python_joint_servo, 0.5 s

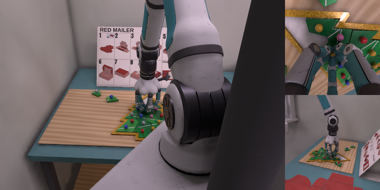R joints 42 35 117 0 28 -147, 404 -305 818, 0 0 -100, -25 97 0, 10, tips 0 -13 147, 13 -4 147, 7 11 147, -8 10 146, -12 -4 147. Torso joints 678. Base. Camera -73 354 1412, 51 -67 -55, -80 -60 0
arm.servo_j([0.729, 0.619, 2.040, 0.008, 0.483, -2.565])
arm.gripper.move(0.010)
arm.move_thumb(0.000, -0.013, 0.147)
arm.move_index(0.013, -0.004, 0.147)
arm.move_middle(0.007, 0.011, 0.147)
arm.move_ring(-0.008, 0.010, 0.146)
arm.move_little(-0.012, -0.004, 0.147)
torso.move(0.678)
base.move(0.000, 0.000, 0.000)

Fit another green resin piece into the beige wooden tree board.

arm.servo_j([0.728, 0.629, 2.041, 0.008, 0.470, -2.564])
arm.gripper.move(0.000)
arm.move_thumb(0.000, -0.009, 0.145)
arm.move_index(0.006, -0.002, 0.144)
arm.move_middle(0.005, 0.007, 0.144)
arm.move_ring(-0.005, 0.007, 0.145)
arm.move_little(-0.007, -0.002, 0.144)
